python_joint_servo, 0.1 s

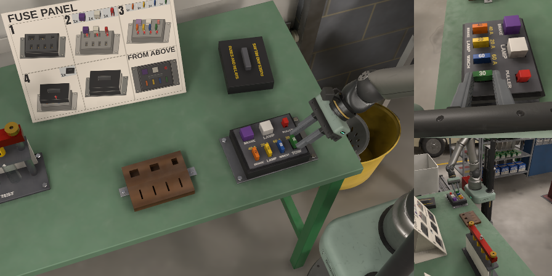R joints 76 9 89 143 61 44 53, 322 208 890, 0 75 -67, 100 0 0, 28. Torso joints 376. Camera -322 696 2161, 48 -18 -86, -32 -95 2
arm.servo_j([1.335, 0.164, 1.547, 2.497, 1.063, 0.775, 0.927])
arm.gripper.move(0.028)
torso.move(0.376)

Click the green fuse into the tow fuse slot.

arm.servo_j([1.217, 0.192, 1.439, 2.505, 1.066, 0.733, 0.910])
arm.gripper.move(0.018)
